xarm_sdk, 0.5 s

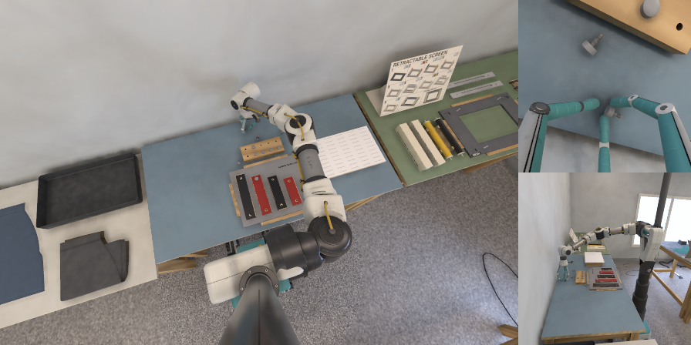R 726 -162 13, 2 12 -99, 15 98 12, 20, tips 0 -16 199, 15 8 200, -15 8 200. Base. Camera 31 -24 1133, 34 -11 -93, -30 -95 0
arm.set_servo_cartesian([725.5, -161.6, 13.2, 173.1, -0.1, 171.5])
arm.set_gripper_position(97)
arm.move_thumb(0.0, -15.9, 199.1)
arm.move_index(14.5, 8.1, 199.5)
arm.move_middle(-14.8, 7.9, 199.8)
base.move(0.0, 0.0, 0.0)

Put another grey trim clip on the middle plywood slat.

arm.set_servo_cartesian([725.4, -161.1, 12.2, 173.0, -0.3, 171.5])
arm.set_gripper_position(1)
arm.move_thumb(0.0, -1.4, 194.1)
arm.move_index(-4.4, -2.9, 191.4)
arm.move_middle(4.9, -3.4, 191.6)
base.move(0.2, 0.0, 0.0)
